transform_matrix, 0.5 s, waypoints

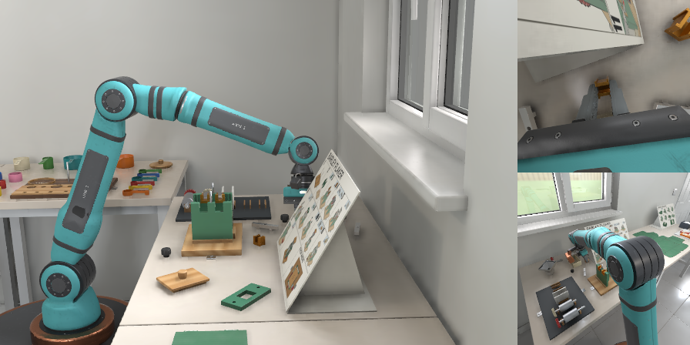R 803 54 15, 4 -24 -97, -99 -16 0, 20. Camera 1094 -1551 586, -25 94 -24, 97 25 -2
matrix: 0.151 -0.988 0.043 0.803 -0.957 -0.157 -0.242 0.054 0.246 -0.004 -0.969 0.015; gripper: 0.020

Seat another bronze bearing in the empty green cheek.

matrix: -0.009 -1.000 0.008 0.782 -0.968 0.007 -0.251 0.046 0.251 -0.010 -0.968 0.055; gripper: 0.000
